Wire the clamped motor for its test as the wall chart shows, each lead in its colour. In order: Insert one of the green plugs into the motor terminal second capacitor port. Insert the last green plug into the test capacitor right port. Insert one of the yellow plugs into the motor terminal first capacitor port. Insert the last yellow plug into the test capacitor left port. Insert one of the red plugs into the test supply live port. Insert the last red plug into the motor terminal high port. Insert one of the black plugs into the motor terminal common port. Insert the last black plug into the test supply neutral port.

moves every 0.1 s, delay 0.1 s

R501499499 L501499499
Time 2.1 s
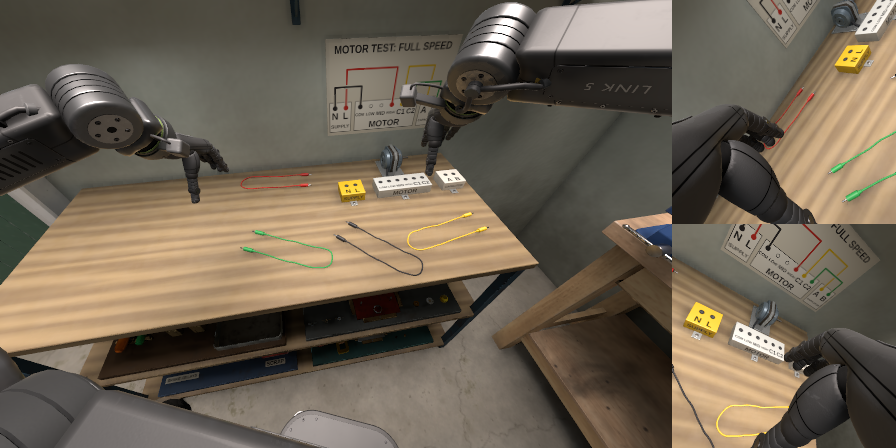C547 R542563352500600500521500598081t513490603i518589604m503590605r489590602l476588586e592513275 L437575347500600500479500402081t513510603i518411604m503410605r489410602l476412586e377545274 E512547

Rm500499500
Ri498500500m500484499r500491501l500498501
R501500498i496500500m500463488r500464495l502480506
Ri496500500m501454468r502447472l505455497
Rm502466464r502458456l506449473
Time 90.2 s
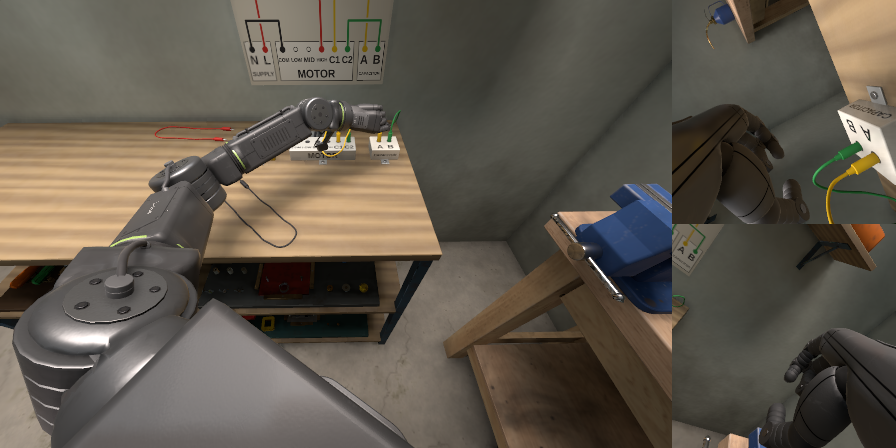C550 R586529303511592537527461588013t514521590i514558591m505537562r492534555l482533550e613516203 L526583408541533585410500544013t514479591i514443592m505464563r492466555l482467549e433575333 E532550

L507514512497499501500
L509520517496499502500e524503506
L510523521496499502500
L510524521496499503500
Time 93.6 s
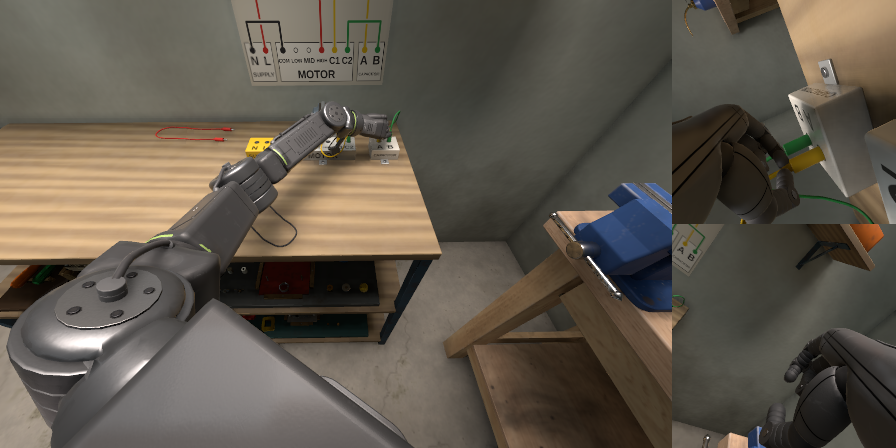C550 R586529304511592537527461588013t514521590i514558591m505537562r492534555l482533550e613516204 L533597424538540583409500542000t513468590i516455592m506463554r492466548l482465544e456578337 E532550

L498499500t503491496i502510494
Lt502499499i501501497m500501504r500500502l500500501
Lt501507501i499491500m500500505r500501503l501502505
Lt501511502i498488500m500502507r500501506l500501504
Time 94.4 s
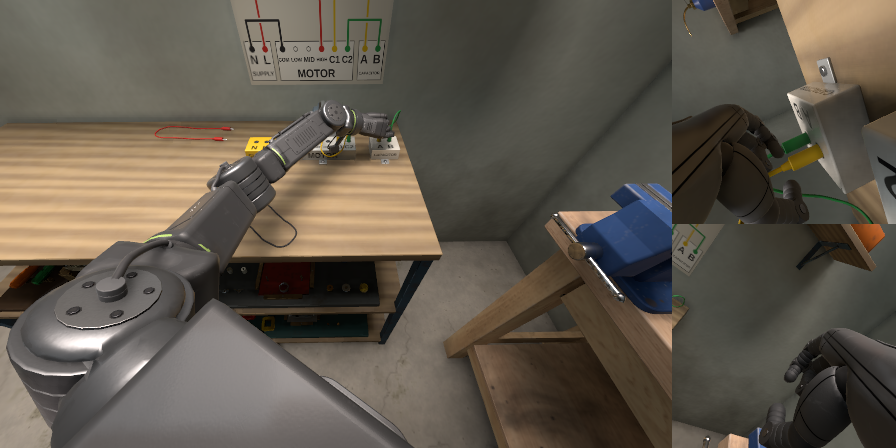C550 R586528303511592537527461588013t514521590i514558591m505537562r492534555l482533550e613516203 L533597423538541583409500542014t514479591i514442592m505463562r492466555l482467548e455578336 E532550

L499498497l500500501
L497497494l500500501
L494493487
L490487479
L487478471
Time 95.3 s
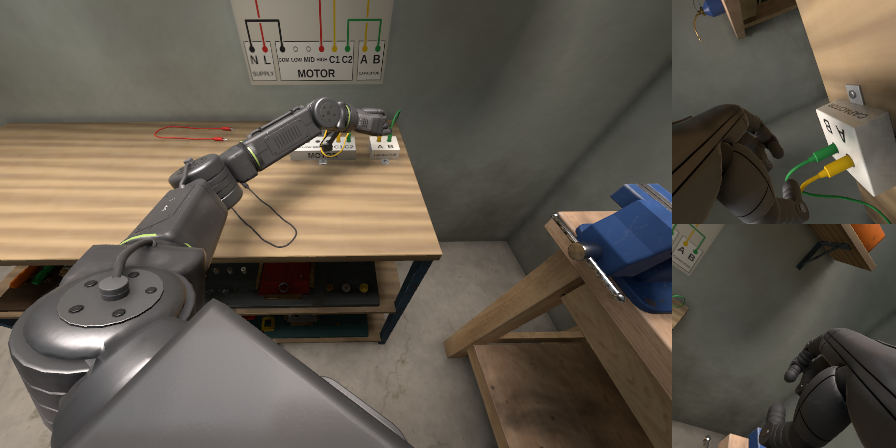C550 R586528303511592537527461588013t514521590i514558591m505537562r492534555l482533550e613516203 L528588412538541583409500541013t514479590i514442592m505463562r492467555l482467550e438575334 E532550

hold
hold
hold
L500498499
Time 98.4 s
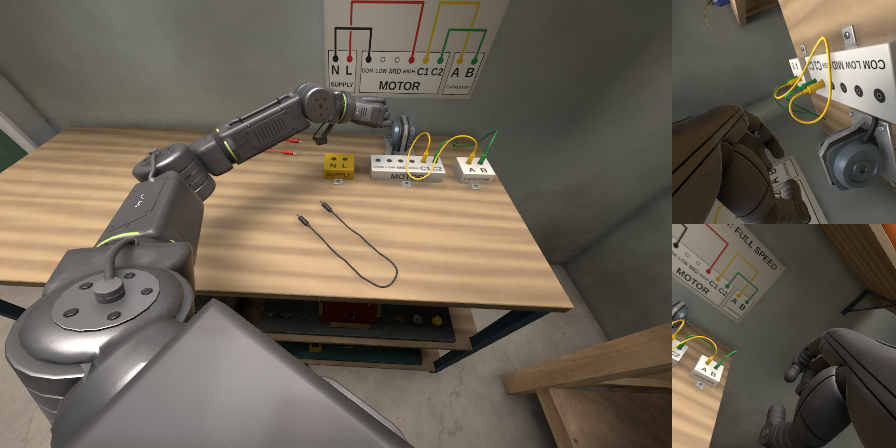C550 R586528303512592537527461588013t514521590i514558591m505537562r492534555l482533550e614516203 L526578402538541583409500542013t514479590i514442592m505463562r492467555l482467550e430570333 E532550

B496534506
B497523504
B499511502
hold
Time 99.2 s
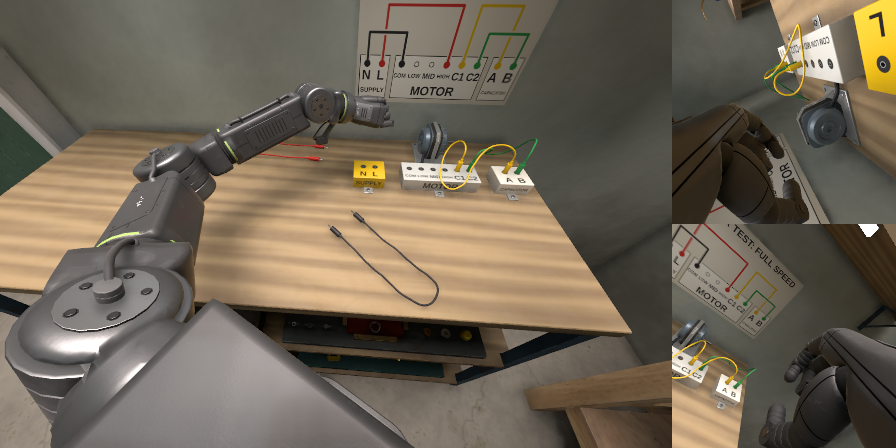C550 R586529303511592537528461588013t514521590i514558591m505537562r492534555l482533550e612516204 L525578402538541583409500542013t514479590i514442592m505463562r492467555l482467550e429570333 E532550

hold
hold
L498500499498498499500
L494501500495496498500
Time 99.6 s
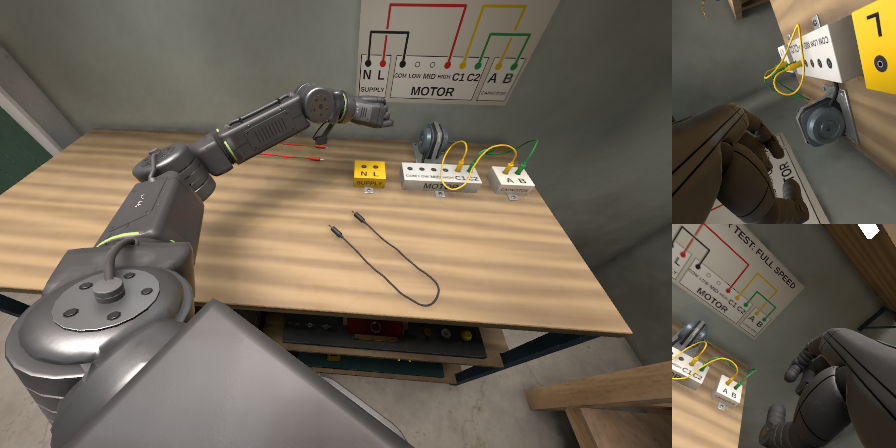C550 R586528303511592537527461588013t514521590i514558591m505537562r492534555l482533550e613516203 L526578402538541583409500542013t514479590i514442592m505463562r492467555l482467550e430570333 E532550

L489503501490492496500
L484504502485488494500
L479506503480484492500
L475508504477481490500
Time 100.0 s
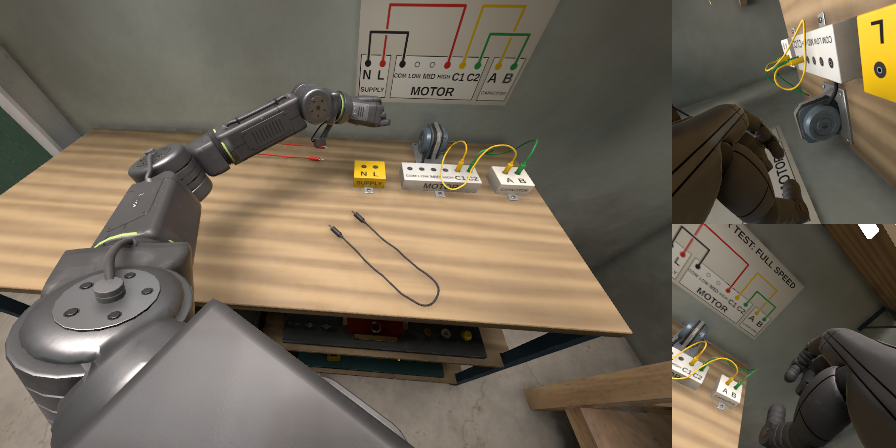C550 R586528303511592537527461588013t514521590i514558591m505537562r492534555l482533550e613516203 L523579403534547581406507535013t514479590i514442592m505463562r492467555l482467550e428569333 E532550

L473509505475480489500
L472509506473479489500
L471509506473479489500
L471509506473478489500
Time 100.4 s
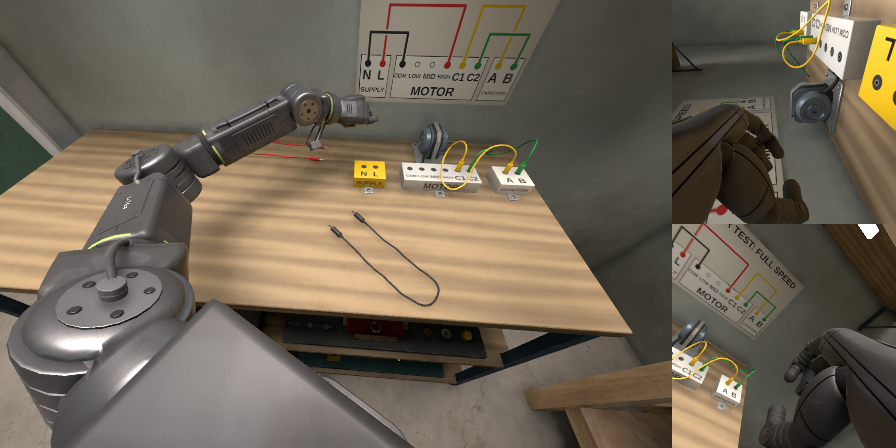C550 R586528303511592537527461588013t514521590i514558591m505537562r492534555l482533550e613516203 L514583404524565572403524510013t514479590i514442592m505463562r492467555l482467550e424569331 E532550

L471510506473478489500
L470510506473478489500
L470510507473478489500
L470510506473478489500
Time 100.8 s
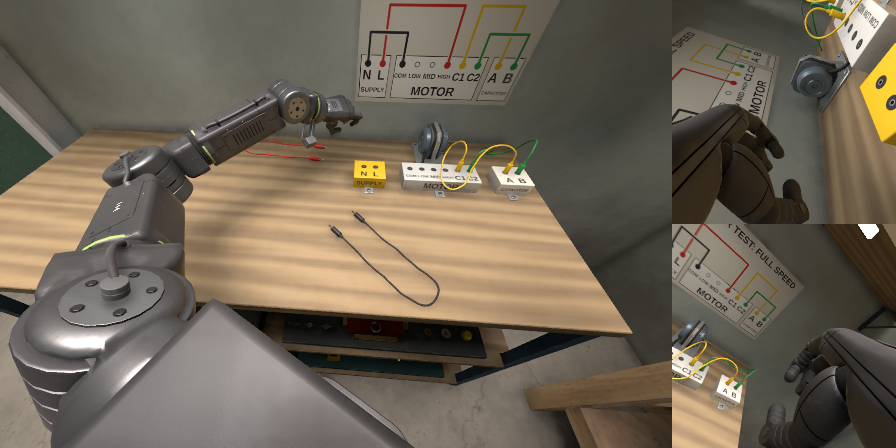C550 R586528303511592537527461588013t514521590i514558591m505537562r492534555l482533550e613516203 L504587406517582554409534477013t514479590i514442592m505463562r492467555l482467550e421568329 E532550

L470510507473478489500
L469511507473478489500
L468511507473479489500
L467512507473479489500
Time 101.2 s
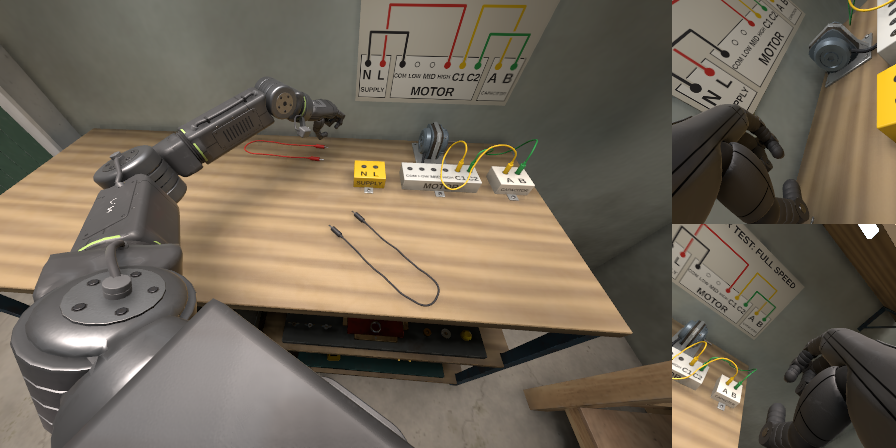C550 R586528303511592537527461588013t514521590i514558591m505537562r492534555l482533550e613516203 L494591408518593531423533446013t514479590i514442592m505463562r492467555l482467550e419568328 E532550

L466512507473479489500
L466514507473479489500
L469517507475479490500
L472521506477481491500
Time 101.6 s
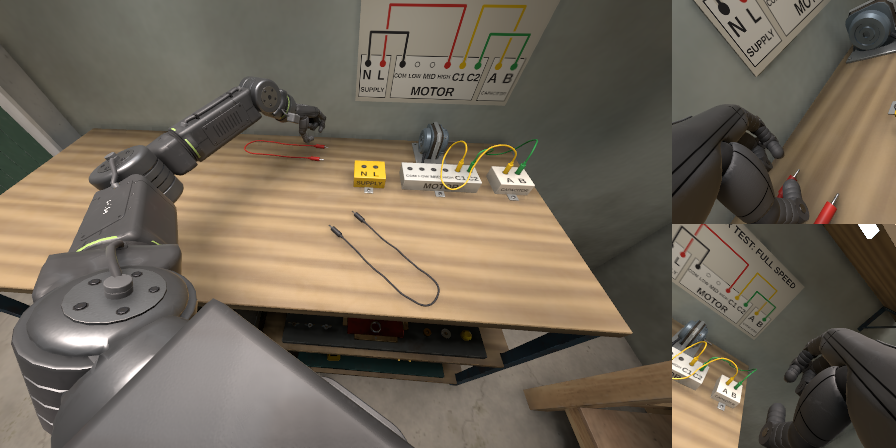C550 R586528303511592537527461588013t514521590i514558591m505537562r492534555l482533550e613516203 L484595410526596506442520421013t514479590i514442592m505463562r492467555l482467550e418568328 E532550

L479524504481484493500
L485525502485488494500e504503502
L492522501490492496500
L496517500494495498500
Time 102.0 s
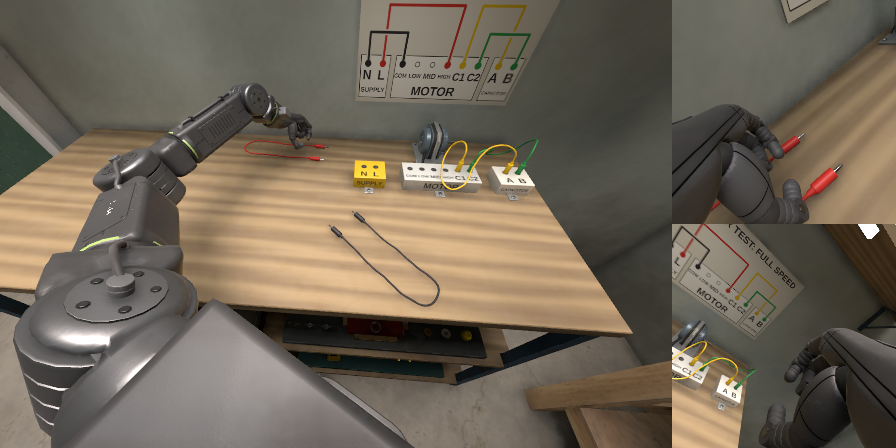C550 R586528303511592537527461588013t514521590i514558591m505537562r492534555l482533550e613516203 L476603411535593489460504409013t514479590i514442592m505463562r492467555l482467550e418569328 E532550

L498510499497497499500
hold
L500501499
hold
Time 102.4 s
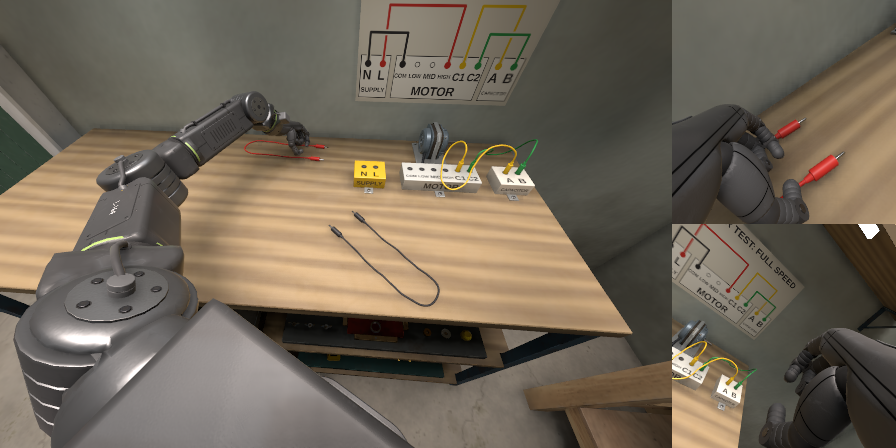C550 R586529303511592537527461588013t514521590i514558591m505537562r492534555l482533550e613516203 L475607411538591486464500407013t514479590i514442592m505463562r492467555l482467550e419570328 E532550

hold
hold
L504501497500497500500t500498500i500502500
L508504495500494500500t501495498i501505498m500500498r500500499l501500499
L514509493500489500500t500498499i500502499m500501500r499500500l501500500
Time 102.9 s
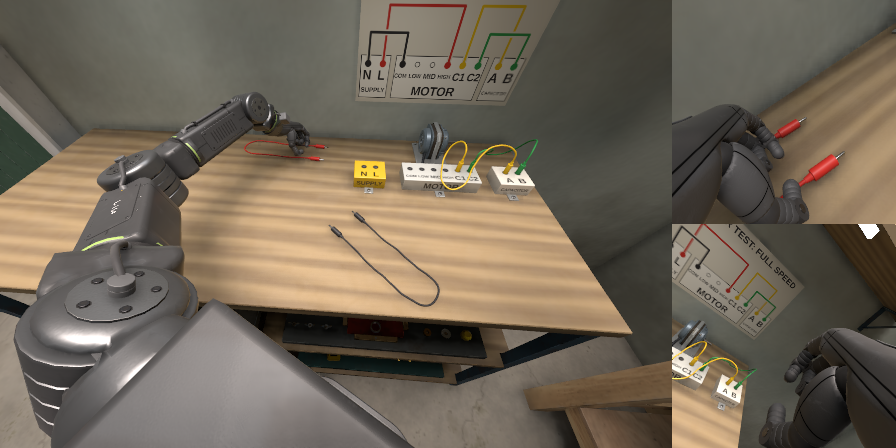C550 R586529303511592537527461588013t514521590i514558591m505537562r492534555l482533550e613516203 L476608411538591486465500406013t514479590i514443592m505463562r492467555l482467550e419570328 E532550

L518512492500487500500t500501500i500499500m500500501
L516513493500488500500m500500501r500500501
L512513494500492500500t500501501i500499501
L506511496
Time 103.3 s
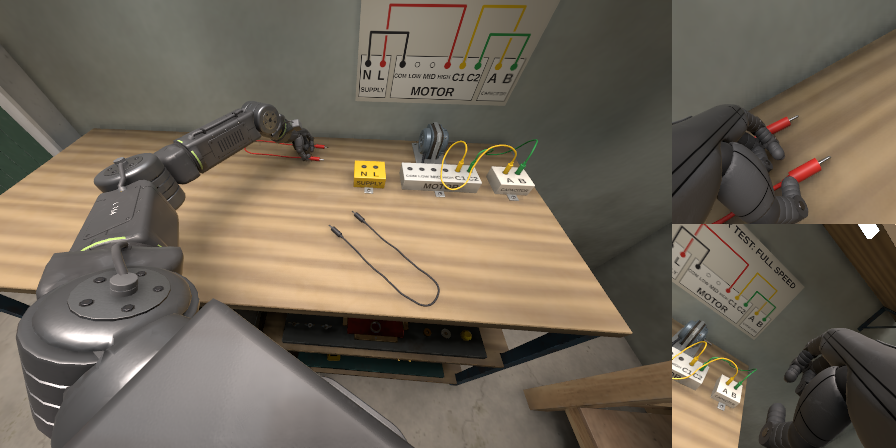C550 R586529303511592537527461588013t514521590i514558591m505537562r492534555l482533550e613516203 L480611410539591491477500403011t514477590i515444591m505463563r491467555l482467549e418570327 E532550

L503508498500498500500
hold
L500502499
hold
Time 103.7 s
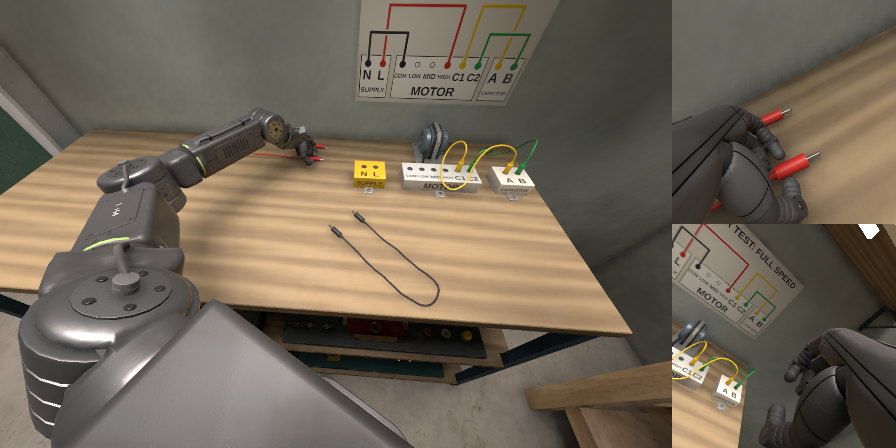C550 R586529303511592537527461588013t514521590i514558591m505537562r492534555l482533550e613516203 L482615409540591492481499402011t514477590i515444592m505463562r492467556l482467550e418571327 E532550

Lt500497500i500503500
Lt500495500i500505500
hold
Li501505500
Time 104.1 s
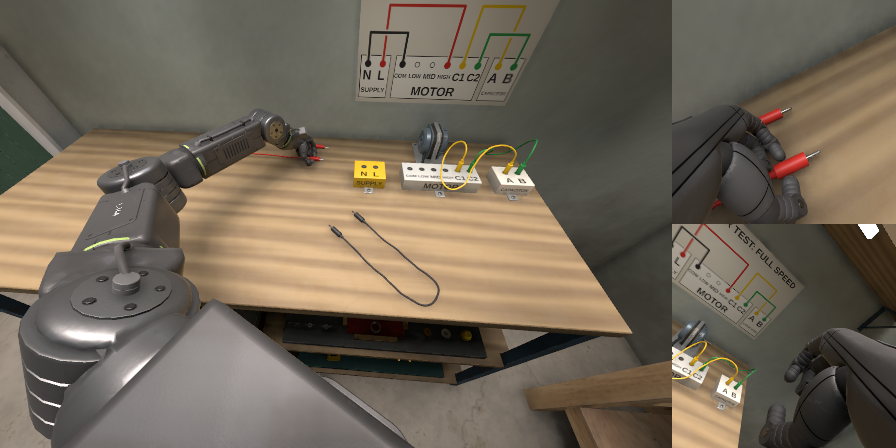C550 R586529303511592537527461588013t514521590i514558591m505537562r492534555l482533550e613516203 L482615409540591492481500402007t515475590i515446592m505463562r492467556l482467550e418572327 E532550

Li501505500
Lt500499500i501505500
Lt500500499i500502499r500500499
Lt501495497i501505496m500500498r500500498l500500499
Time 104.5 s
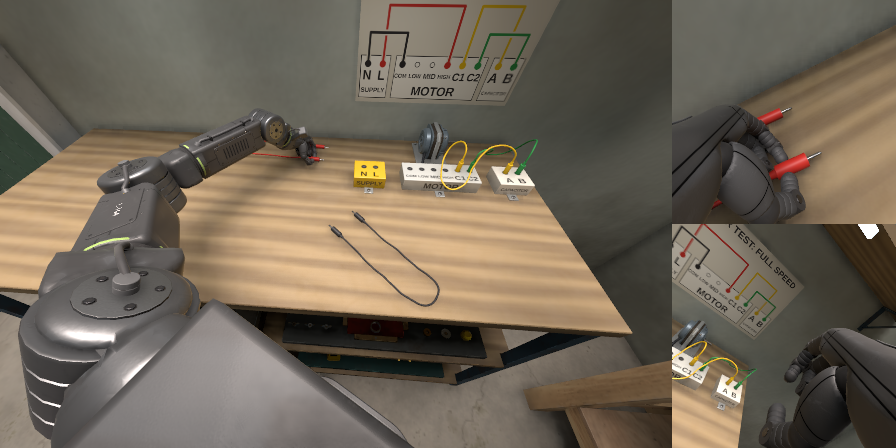C550 R586529303511592537527461588013t514521590i514558591m505537562r492534555l482533550e613516203 L482615409540591492481500402003t515473591i516451592m505463562r492467556l482467550e418572327 E532550

Lt501490495i502509494m500500497r500500497l500500498
Lt501492496i501507496
L500498499t500494498i500505498m500500497r500500497l501500498
L500496499t501496499i500504499l501500498
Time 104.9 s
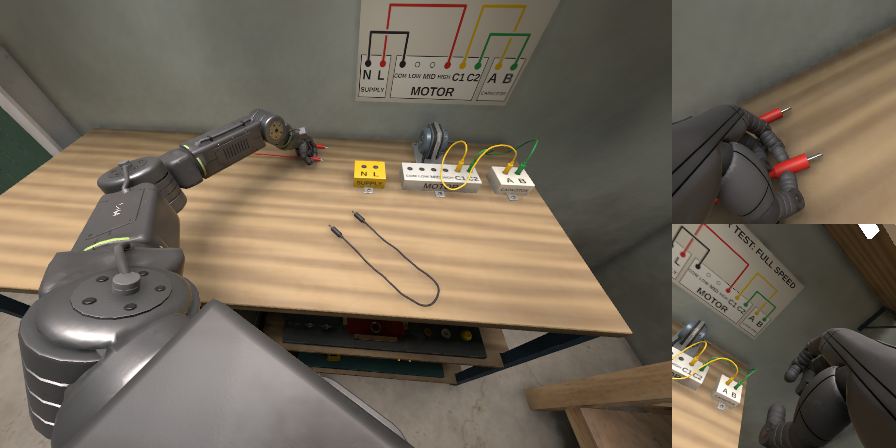C550 R586529303511592537527461588013t514521590i514558591m505537562r492534555l482533550e613516203 L482615409540591492481499402001t515472589i517452591m506463560r492467553l482467548e418572327 E532550

L500493499m500500497r500500498
L500484499r500500498l500500498
L500475499m500500497r500500498
L500470499
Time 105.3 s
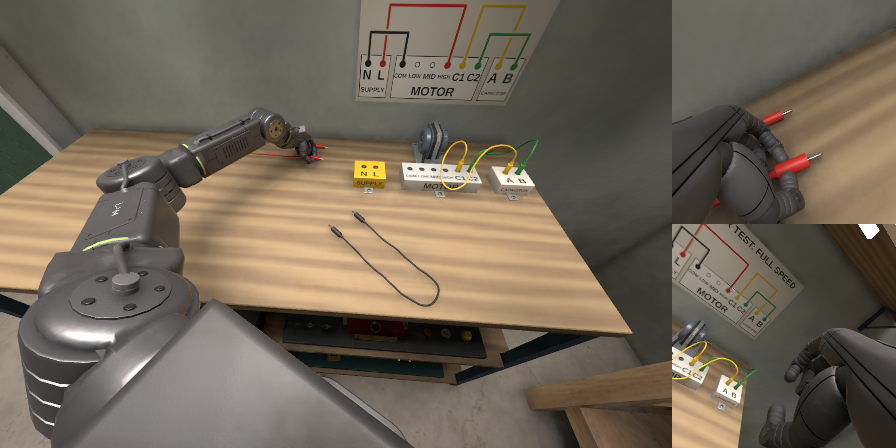C550 R586529303511592537527461588013t514521590i514558591m505537562r492534555l482533550e613516203 L482613409540591492481499402002t515472590i516452592m506463557r492467551l483467546e418571327 E532550

L500471499m500500498r500499498l500499498
L500479499
hold
Lm500499499r499499499l500499499
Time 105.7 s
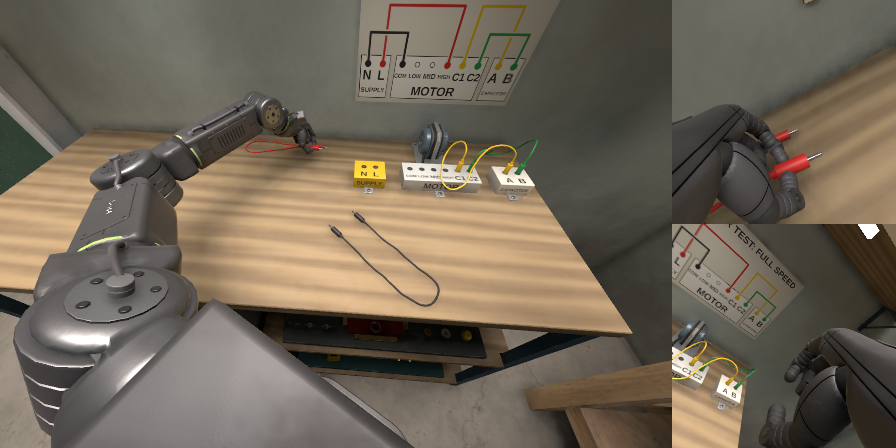C550 R586529303511592537527461588013t514521590i514558591m505537562r492534555l482533550e613516203 L482605409540591492481500402002t515472590i516452592m506463554r492466548l482466543e417569327 E532550

hold
hold
L503495497502501502500t501494498i501506497r500498500
L506491496505503504500t501490495i501510494r500499500l500500501
